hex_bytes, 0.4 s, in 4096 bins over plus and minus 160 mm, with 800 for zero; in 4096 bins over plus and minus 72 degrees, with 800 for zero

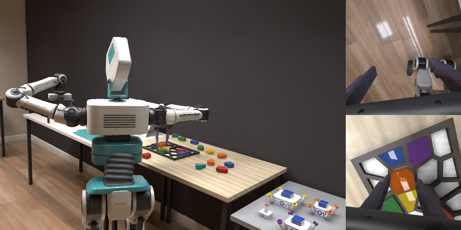R -44 608 2084, 0 100 0, 97 0 26, 59. L -672 429 1852, 0 100 0, 87 0 50, 128. Base. Camera 656, 1 19 98, 100 -5 0

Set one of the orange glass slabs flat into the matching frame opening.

8067F787480080080098E800800800800800800000800800800
